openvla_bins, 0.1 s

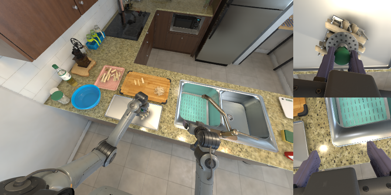R 292 175 643, 13 -4 99, 97 23 -12, 94. L -32 98 842, 0 45 89, 88 42 -21, 30. Base. Head 15 63. Camera 1814, 0 -45 -89

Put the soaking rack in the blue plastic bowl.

128 128 128 128 128 128 255 128 125 123 130 127 125 54 128 128 128 128 128
